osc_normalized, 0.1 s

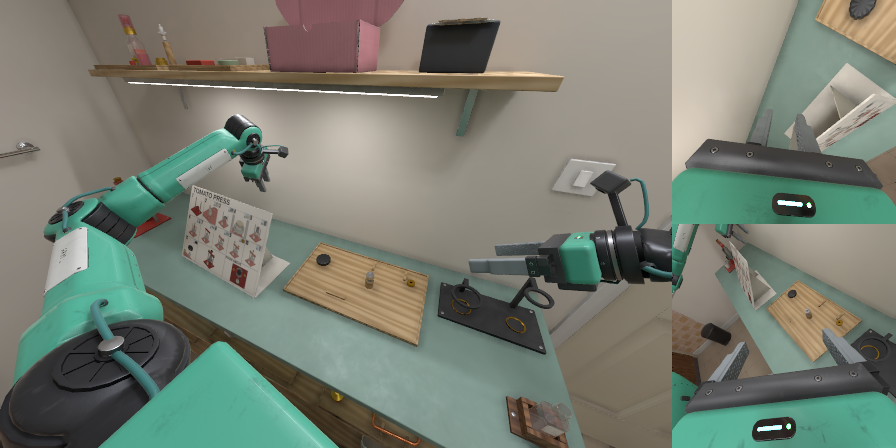R 510 -17 385, 13 81 -58, 91 -33 -25, 110. L 574 647 322, 35 27 -90, -82 -38 -43, 34. Base. Camera 128 49 657, 67 46 -58, 56 -83 0

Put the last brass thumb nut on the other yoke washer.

[0.000, -0.002, 0.000, 0.000, 0.000, 0.000, -1.00, 0.000, -0.002, 0.001, 0.000, 0.000, 0.000, 0.38, 0.031, -0.103, 0.000]
